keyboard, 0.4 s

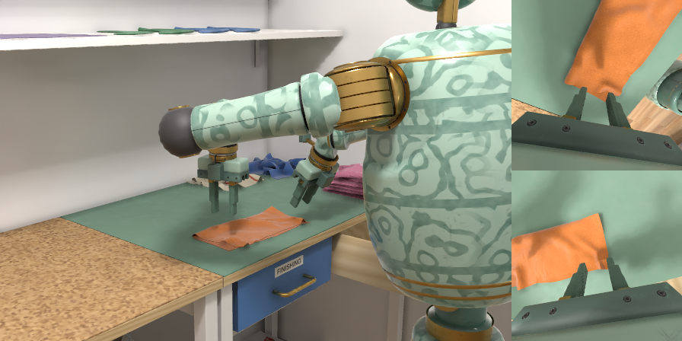R 115 446 1483, -34 88 34, 70 0 71, 36. L -73 433 1368, 1 100 -1, 90 -1 -43, 36. Base. Camera 1312, 0 24 97, 100 0 0

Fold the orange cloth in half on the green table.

R> a10 s9 q1 l1 L> a3 f3 w15 e15
